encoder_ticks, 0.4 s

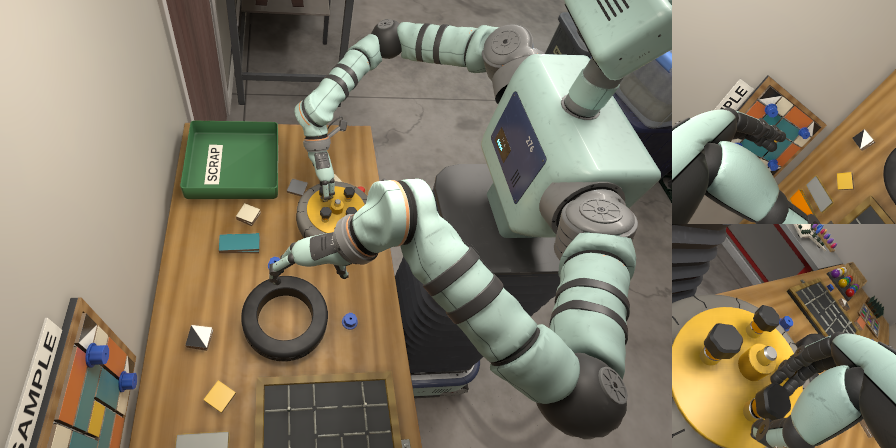R joints 58 51 -69 92 124 -67 -42, 424 -122 1008, -1 -1 -100, -18 98 -1, 32, tips 12 17 104, 20 62 106, 6 61 105. L joints 78 79 -51 109 108 -97 79, 487 277 1311, 0 0 -100, -100 0 0, 81, tips 13 10 103, 20 -89 104, 5 -89 105. Torso joints 408. Base. Camera 523 581 1898, -11 -55 -83, -99 7 9
2705,2626,1263,3092,3463,1284,1566,32,12,17,104,20,62,106,6,61,105,2940,2952,1465,3290,3275,942,2944,81,13,10,103,20,-89,104,5,-89,105,408,0,0,2048

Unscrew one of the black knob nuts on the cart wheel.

2664,2708,1230,3321,2860,1488,2407,32,13,17,104,20,61,106,5,61,105,2939,2951,1464,3289,3273,942,2944,81,13,10,103,20,-89,104,5,-89,105,408,0,0,2048
